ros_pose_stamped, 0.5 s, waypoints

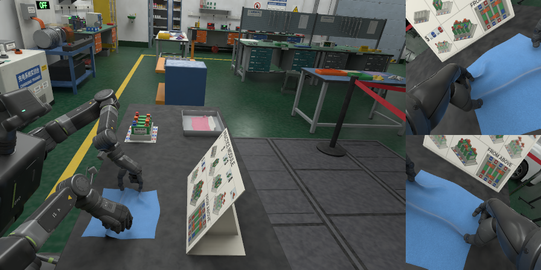R 491 -115 829, -2 18 -98, 100 0 -2, 34, tips 15 13 124, 15 80 126, 6 44 74, -10 40 66, -21 39 59. L 493 90 830, -2 -17 -99, -100 1 2, 34, tips 15 -13 124, 15 -81 126, 6 -43 74, -10 -40 66, -22 -39 60. Base. Camera 699 -784 1513, 7 90 -44, 100 -4 8
right_pose: {position: {x: 0.4909, y: -0.1147, z: 0.8289}, orientation: {x: -0.705, y: -0.703, z: -0.055, w: 0.071}}
right_gripper: {position: 0.0342}
right_thumb: {thumb_x: 0.0150, thumb_y: 0.0127, thumb_z: 0.1245}
right_index: {index_x: 0.0153, index_y: 0.0801, index_z: 0.1257}
right_middle: {middle_x: 0.0064, middle_y: 0.0438, middle_z: 0.0743}
right_ring: {ring_x: -0.0100, ring_y: 0.0402, ring_z: 0.0657}
right_little: {little_x: -0.0211, little_y: 0.0393, little_z: 0.0592}
left_pose: {position: {x: 0.4929, y: 0.0896, z: 0.8299}, orientation: {x: 0.701, y: -0.708, z: 0.054, w: 0.067}}
left_gripper: {position: 0.0343}
left_thumb: {thumb_x: 0.0147, thumb_y: -0.0128, thumb_z: 0.1244}
left_index: {index_x: 0.0152, index_y: -0.0808, index_z: 0.1256}
left_middle: {middle_x: 0.0064, middle_y: -0.0434, middle_z: 0.0738}
left_ring: {ring_x: -0.0102, ring_y: -0.0402, ring_z: 0.0659}
left_little: {little_x: -0.0217, little_y: -0.0387, little_z: 0.0596}
base: {forward: 0.0000, left: 0.0000, turn_left: 0.000}

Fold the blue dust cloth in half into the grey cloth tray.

right_pose: {position: {x: 0.5040, y: -0.1140, z: 0.8444}, orientation: {x: -0.706, y: -0.702, z: -0.045, w: 0.083}}
right_gripper: {position: 0.0345}
right_thumb: {thumb_x: 0.0150, thumb_y: 0.0125, thumb_z: 0.1245}
right_index: {index_x: 0.0153, index_y: 0.0803, index_z: 0.1257}
right_middle: {middle_x: 0.0064, middle_y: 0.0439, middle_z: 0.0742}
right_ring: {ring_x: -0.0101, ring_y: 0.0401, ring_z: 0.0657}
right_little: {little_x: -0.0214, little_y: 0.0395, little_z: 0.0587}
left_pose: {position: {x: 0.5024, y: 0.0893, z: 0.8455}, orientation: {x: 0.702, y: -0.707, z: 0.046, w: 0.077}}
left_thumb: {thumb_x: 0.0148, thumb_y: -0.0126, thumb_z: 0.1243}
left_index: {index_x: 0.0144, index_y: -0.0803, index_z: 0.1256}
left_middle: {middle_x: 0.0064, middle_y: -0.0434, middle_z: 0.0739}
left_little: {little_x: -0.0214, little_y: -0.0388, little_z: 0.0597}
base: {forward: 0.0000, left: 0.0001, turn_left: 0.000}
